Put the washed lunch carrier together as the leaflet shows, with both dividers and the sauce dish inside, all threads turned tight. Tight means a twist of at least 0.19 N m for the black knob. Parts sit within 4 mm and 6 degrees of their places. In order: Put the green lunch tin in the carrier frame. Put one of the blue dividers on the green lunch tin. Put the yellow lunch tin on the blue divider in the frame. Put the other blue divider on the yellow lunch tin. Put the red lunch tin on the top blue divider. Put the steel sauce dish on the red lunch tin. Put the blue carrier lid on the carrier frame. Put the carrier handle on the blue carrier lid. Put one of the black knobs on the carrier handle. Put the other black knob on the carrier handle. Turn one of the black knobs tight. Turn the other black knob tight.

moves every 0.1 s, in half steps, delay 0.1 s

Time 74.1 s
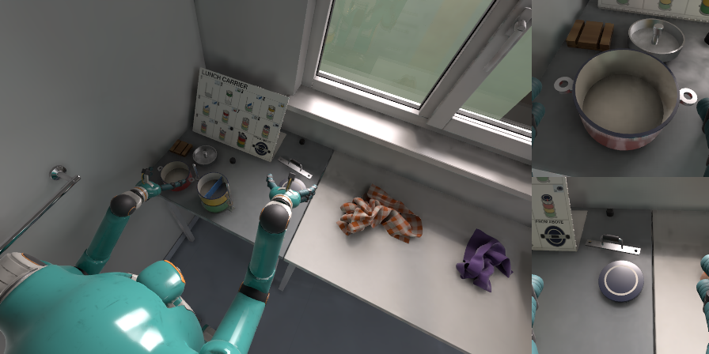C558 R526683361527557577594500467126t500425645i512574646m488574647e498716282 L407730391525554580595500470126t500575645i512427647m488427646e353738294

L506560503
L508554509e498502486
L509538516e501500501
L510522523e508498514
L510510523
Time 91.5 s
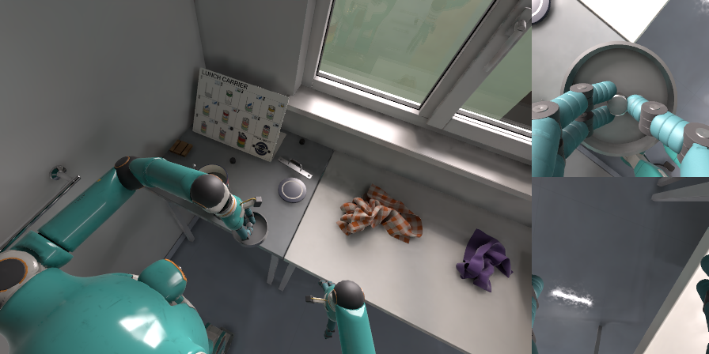C558 R556729280500600500503500600126t500425645i512574646m488574647e556677205 L492680327534594508522500402008t500513645i512489646m488488647e412657351

B512481554
B514479561
B516477567
B517476572
B518474576
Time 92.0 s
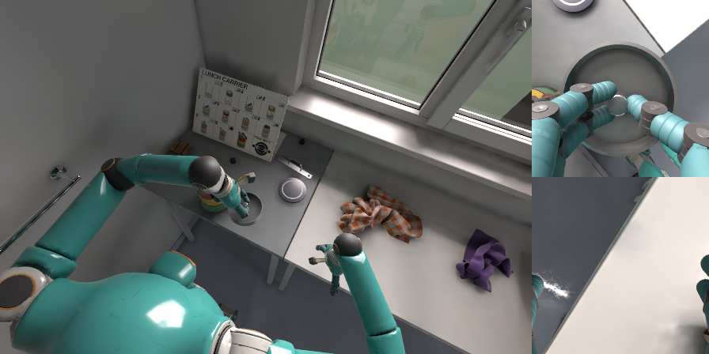C558 R559729310500600500482500598126t500425645i512574646m488574647e573677233 L487680343532594515542500409008t500513645i512489646m488488647e405657349

B518474577
B519473579
B518474578
B518475575
B517476571
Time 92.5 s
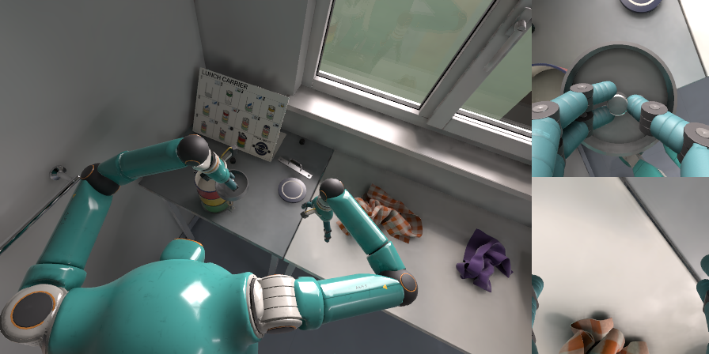C558 R552730356500600500451500587126t500425645i512574646m488574647e590677292 L473680364525594524569500427008t500513645i512489646m488488647e392657343

B515477566
B514479560
B512482552
B510485543
B507488535
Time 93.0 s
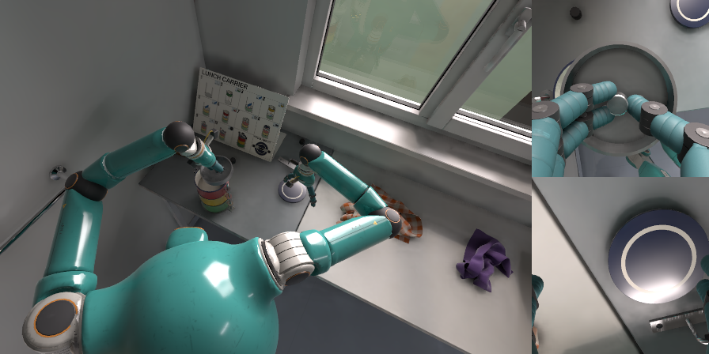C558 R539730385500600499434500575126t500425645i512574646m488574647e590677331 L460680376519594529583500444008t500513645i512489646m488488647e385657337

B505492525
B503496513
hold
hold
hold
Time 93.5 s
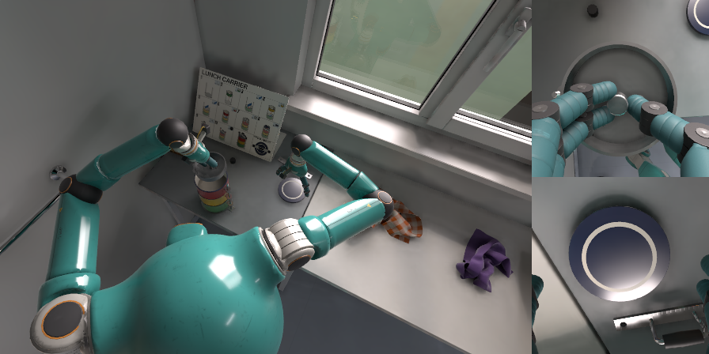C558 R535729390500600500430500572126t500425645i512574646m488574647e589677339 L456680377518594530585500448008t500513645i512489646m488488647e384657336

hold
hold
hold
hold
hold
Le490476497
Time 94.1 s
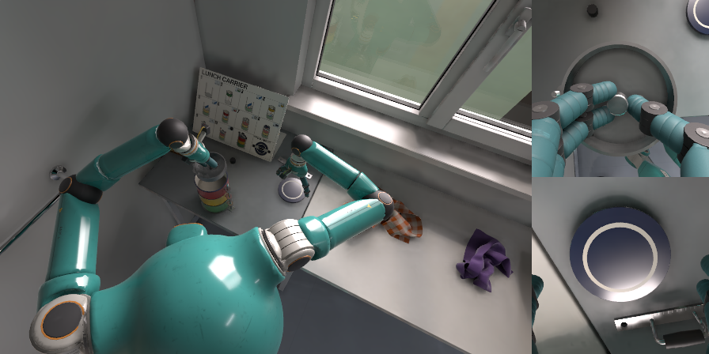C558 R535729390500600500430500572126t500425645i512574646m488574647e589677339 L456680377518594530585500448008t500513645i512489646m488488647e384657336

Le481448493
L500500498e477432489
L500502498e481428488
Le486426484
Le492428483
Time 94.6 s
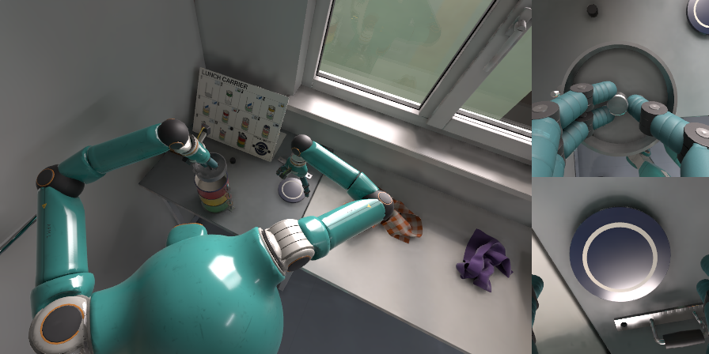C558 R535729390500600500430500572126t500425645i512574646m488574647e589677339 L457680377518594530585500448008t500513645i512489646m488488647e379639333

Le498436484
L498500500
Li500510496
hold
hold
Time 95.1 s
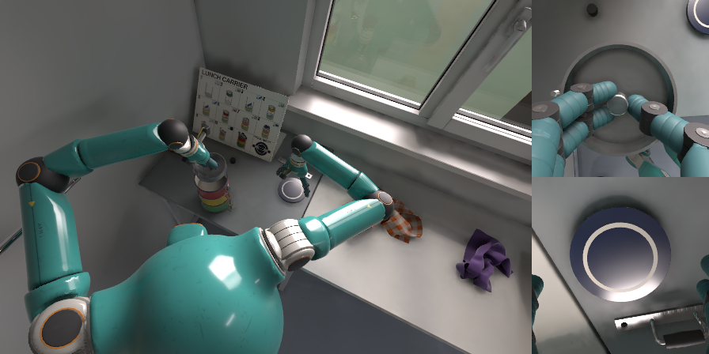C558 R535729390500600500430500572126t500425645i512574646m488574647e589677339 L456680377518594530585500448008t500513645i512489646m488488647e378632330

L498510500500494502500
L494522499498490502500
L494534499498488500500
L494542501500490500500e498510502
L496542499500494502500
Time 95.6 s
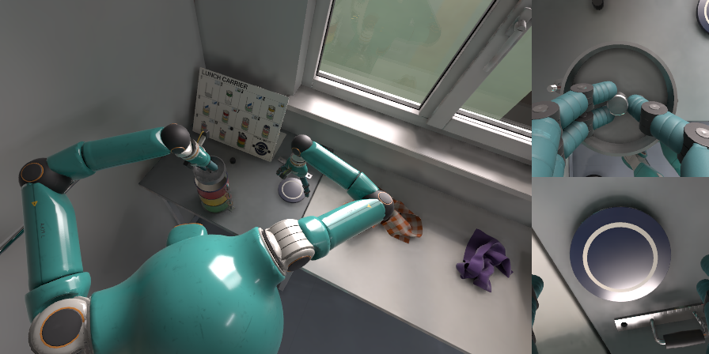C558 R535729390500600500430500572126t500425645i512574646m488574647e589677339 L455687377515594530589500455008t500513645i512489646m488488647e378634331

L498534500
L500520500
hold
hold
L500502502500500502500
L499506504497500506500
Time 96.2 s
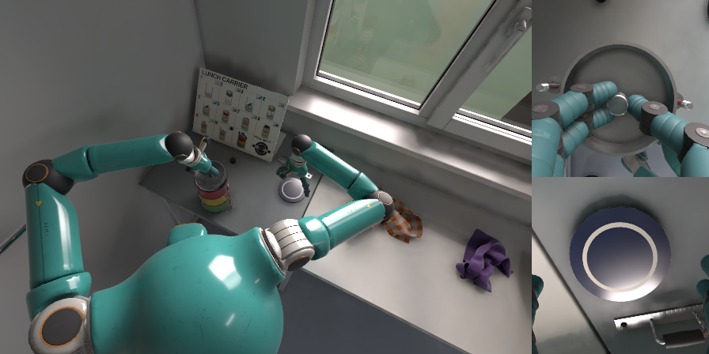C558 R535729390500600500430500572126t500425645i512574646m488574647e589677339 L455692377514594530590501456008t500513645i512489646m488488647e379636332

L499510504497500506500
L502514502499500504500
L500516500
L500520500
L500530500
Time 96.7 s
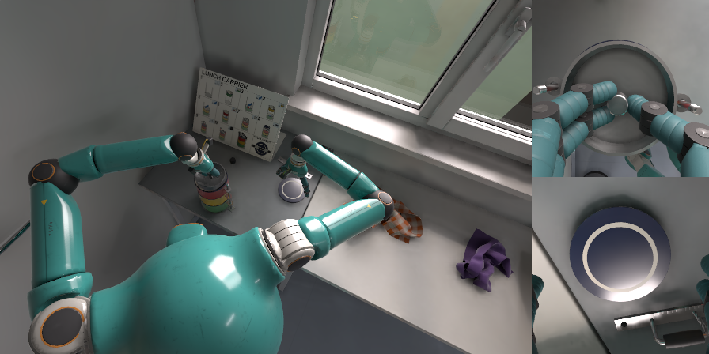C558 R535729390500600500430500572126t500425645i512574646m488574647e589677339 L455695378511595529590503456008t500513645i512489646m488488647e380637333

L500540500
L500542500
L500536500
L500528500
L500518500
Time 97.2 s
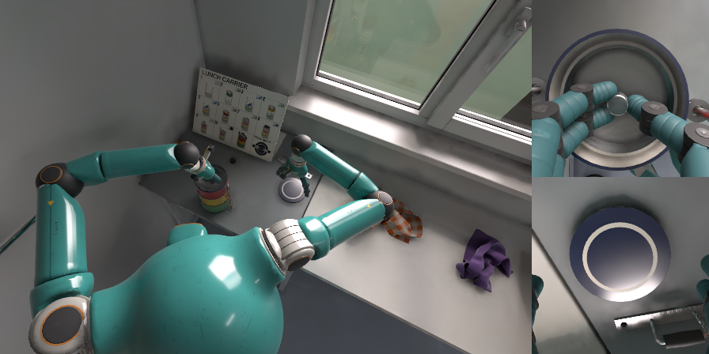C558 R535729390500600500430500572126t500425645i512574646m488574647e589677339 L455705378511595529590503456008t500513645i512489646m488488647e380642334

hold
hold
hold
R500512500 Lt500494498i500505498m500505498
R502526502 Lt500501500i500501500m500501500
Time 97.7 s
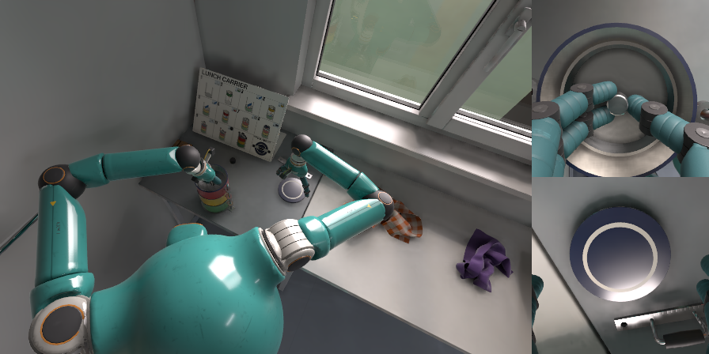C558 R535730390500600500430500572126t500425645i512574646m488574647e589677339 L455707378511595529590503456008t500513645i512489646m488488647e380644334

R504540502 Lt500502500i500498500m500498500
R504546502500502500500 L500498500t500502500i500497500m500497500
R502544502 Lt500503500i500496500m500496500
R500536502 L500496500t500508500i500491500m500491500
R500528500 L500488500t500507500
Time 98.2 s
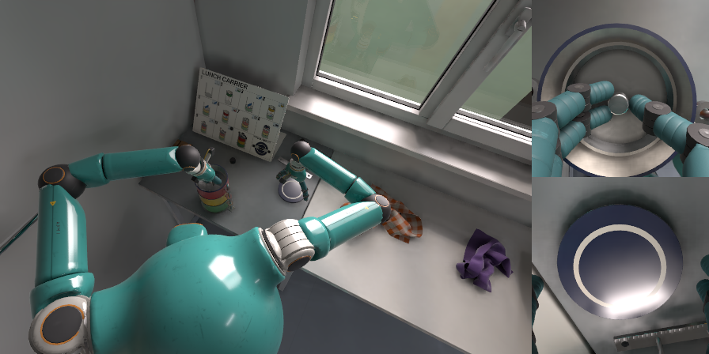C558 R535741391500600499431500572126t500425645i512574646m488574647e588683338 L455707378511595529590503456015t500517645i512485647m488485647e380644334

R500522500 L500478500m500495500
R500514500 L500466500
R500504500 L500460500
L500462500e503472494
L500472500
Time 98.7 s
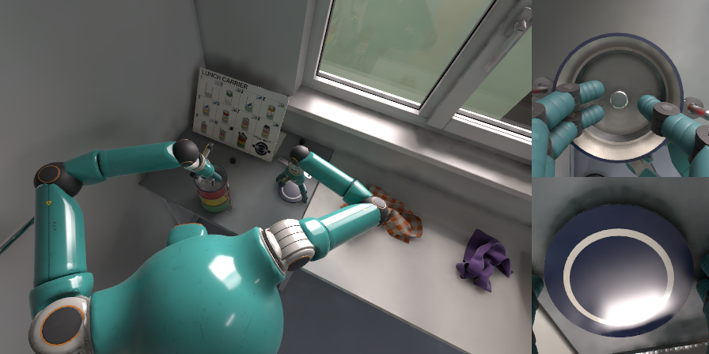C558 R535745391500600500431500572126t500425645i512574646m488574647e587684337 L455700378511595529590503456028t500523645i512478647m488478647e380640333

L500484500
hold
hold
hold
Rt500505500i500495500m500496500 L487490494t500496500i500504500m500505500
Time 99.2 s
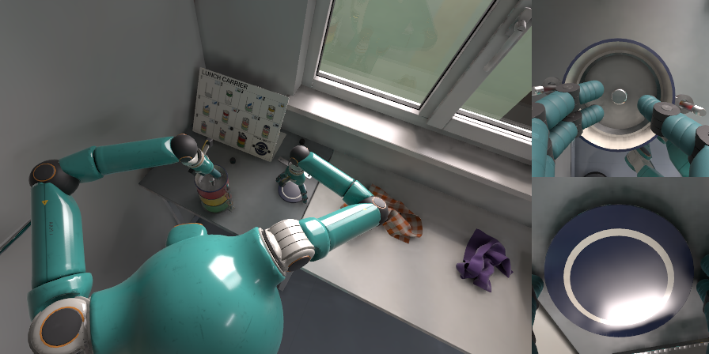C558 R535745391500600500431500572126t500425645i512574646m488574647e587684337 L455696378511595529590503456028t500523645i512478647m488478647e380637333

Rt500506500i500494500m500489500 L471480488t500495500i500505500m500506500
L450466479t500495500i500505500
Rt500504500i500495500m500496499 L433454471t500495500i500505500m500505500
Rt500500501i500499501m500501500 L422446468t500497499i500503499m500503499
Rt500512504i500491503m500492503 L418444465t500490496i500508497m500508497
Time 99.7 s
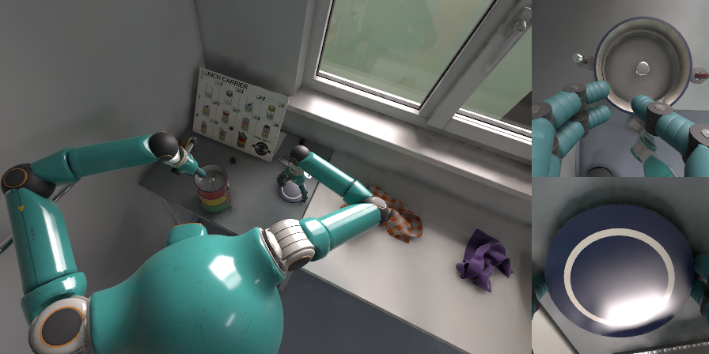C558 R535745391500600500431500572119t500430645i512566647m488566646e587684337 L440686372511595530590503456015t500517645i512484647m488485647e366632325

Rt500525505i500481504m500480504 L420444465t500497499i500502499m500503499e435470443
Rt500534503i500474503m500473503 L427450468t500493498i500505498m500506498
Rt500534503 L447462477t500503502i500498501m500497501
R500498500t500534502i500474502m500473502 L466474485t500500501i500500501m500500501
R500486502t500533502i500475502 L483486494t500504502i500497502m500496502
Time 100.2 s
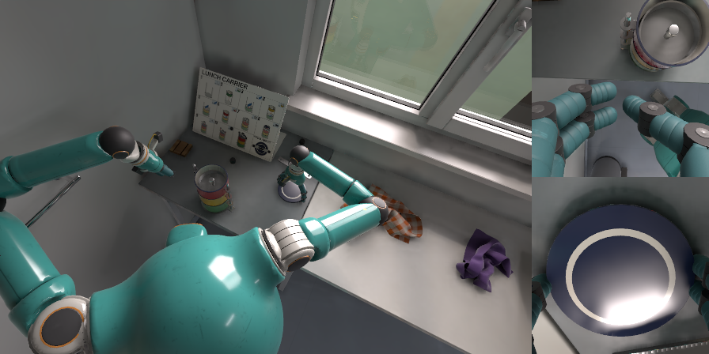C558 R535744391500600500431500572114t500433647i512564648m488564647e587684337 L423674364511595529590503456007t500512644i512488645m488489646e353627312

R496468501502500498500t500531502i500476502m500475502 Lt500503501
R478448499502496498500t500530502i500477502m500476502
R458436499500490500500t500528502i500479502m500477502
R440426498500484500500t500527503i500480503m500479503 Lm500499500
R430420499500482500500t500524503i500482503m500481503e474462559
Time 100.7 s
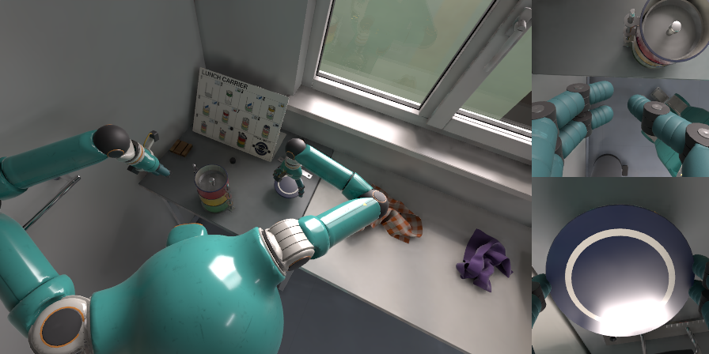C558 R527730391500600501426500567114t500433646i512564648m488564647e585679344 L423673364511595529590503456012t500515645i512486647m488486647e352627311

R426420498500478500500t500522503i500484502m500482502e469444567
R424422496498476500500t500521503i500484502m500483502e463438568
R422424496498474502500t500520503i500485502e455442567
R420424498500472502500m500484502e449448564
R416428493500470502500t500519503i500486502e441456563
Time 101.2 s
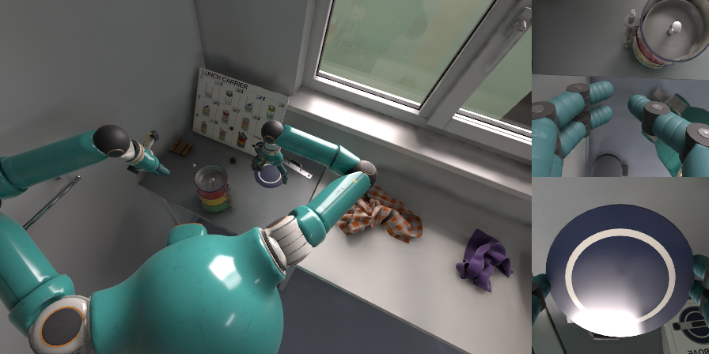C558 R508711390501600501414500551115t500433646i512564647m488565647e577667359 L423674364511595529590503456012t500515645i512486647m488486647e353627311

R412430493500468502500t500518503m500485502e431458562
R409438490500466502500e426458559
R405444486500466502500t500517503i500487503m500486503e420454556
R404454481500466500500e415454549
R400462479500464500500t500516503e409460545
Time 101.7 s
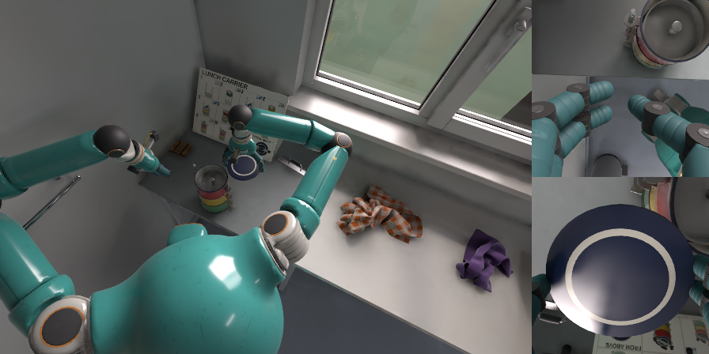C558 R481693386501600500402501518115t500433646i512565648m488565647e553653378 L423674364511595529590503456012t500515645i512486647m488486647e353627311

R399474473500466502500t500517503e409464537
R403494469500470502500t500519503i500485502m500484502e409484531
R421508472502478502500t500520503m500483502e424500522
R444522479500486502500i500484502
R471530488500492502500i500485502
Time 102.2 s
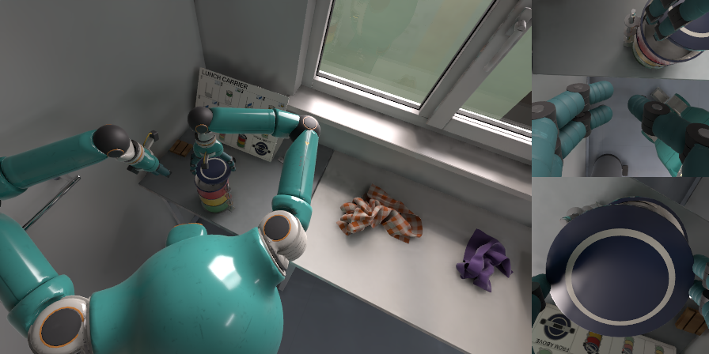C558 R458693378501600500400501493115t500433646i512564648m488565647e531649386 L423674364511595529590503456012t500515645i512486647m488486647e352627311

R490530497
R500520500t500519503i500486502m500485503
hold
Rt500518503i500487502
hold
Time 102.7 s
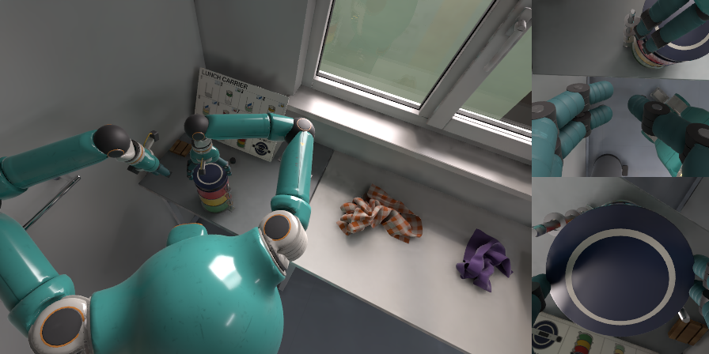C558 R456697378500600501400500492115t500433646i512564647m488565647e530652386 L423674364511595529590503456012t500515645i512486647m488486647e352627311

R500502500
R500510498
R500516498500500498500
R500516500
R500514500
R500512500
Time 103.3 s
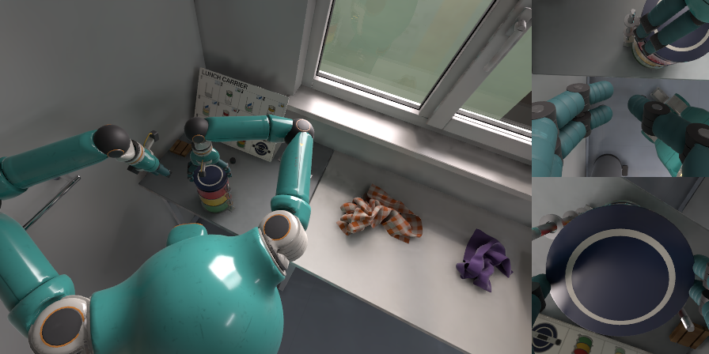C558 R456700378501600501400501492115t500433646i512564647m488565647e530654386 L423674364511595529590503456012t500515645i512486647m488486647e352627311

R500510500
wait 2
Rt500514503i500489502m500489502
Rt500505501i500496501m500496501
Rt500499500i500501500m500501500
Rt500498500i500502500m500502500
Rt500497500i500503500m500503500
R500498500t500496500i500504500m500504500
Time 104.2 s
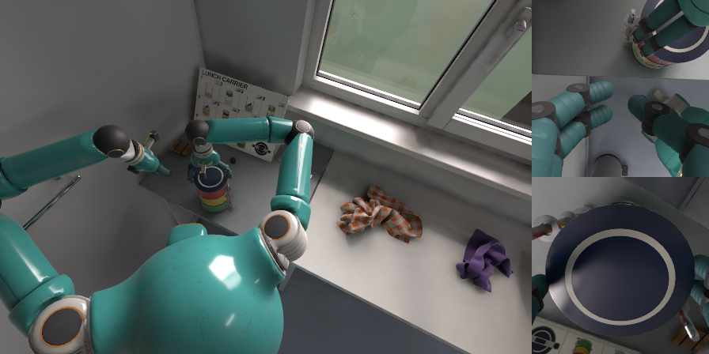C558 R456702378500600501400501492120t500430646i512567647m488567647e530654386 L423674364511595529590503456012t500515645i512486647m488486647e352627311

R500490500i500504500m500504500
R500480500i500503500
R500470500
R500464500m500501500
R500468500i500501500
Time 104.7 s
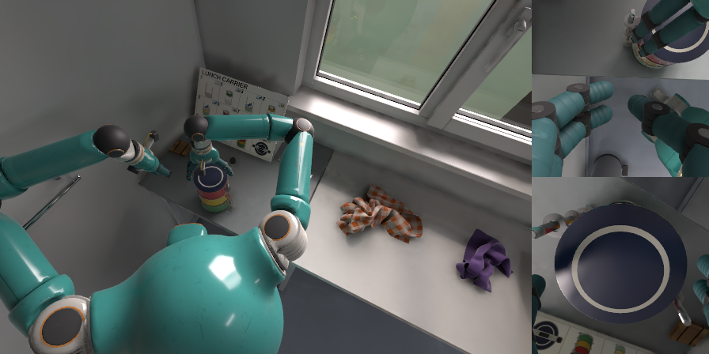C558 R456695378500600501400501492126t500426646i512571647m488572647e529651386 L423674364511595529590503456012t500515645i512486647m488486647e352627311

R500476500
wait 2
R500500500
hold
R502498500t500504500i500497500m500496500 L498498500
R513498506502506498500t500511500i500489500m500488500 L491486495
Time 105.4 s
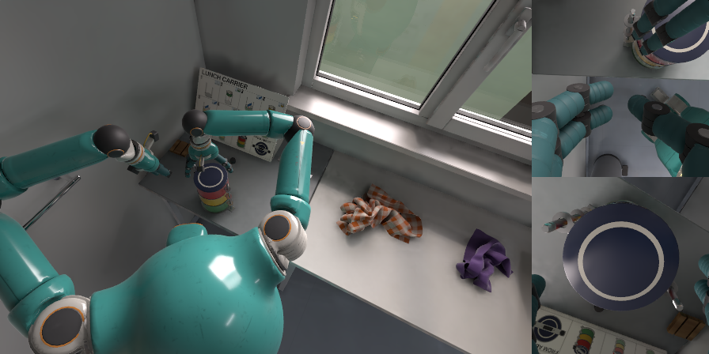C558 R457692378501600501400501492126t500427646i512572647m488572647e529650386 L423674364511595529590503456012t500515645i512486647m488486647e352627311

R526498514504516497500t500511500 L479470489
R548498522509528495500t500510499i500490499m500489499e542468487 L464450483
R563498528515540494500t500507499i500490499m500489499e555458481 L448432479
R570502533519548494500t500505500i500489500m500488500e557472479 L441420474
R572510538521554493500t500505500i500488500m500487500e551488480 L437416474500500502500
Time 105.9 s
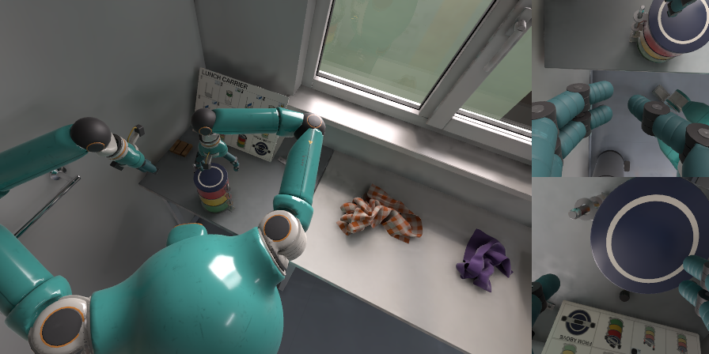C558 R466692383505600507401504513100t500440646i512558647m488557646e538644384 L415663360511595529590503456012t500515645i512486647m488486647e348623304

R570518537523558495500t500506500i500488500m500487500 L435416473
R564520535527558497500t500508500i500488500m500488500 L435414473
R562526532526556499500t500508500i500488500m500488500 L437420474
R561526530528554502500t500509500i500488500m500488500 L443426476
R557526530530554504500t500509500i500488500m500488500 L458444482
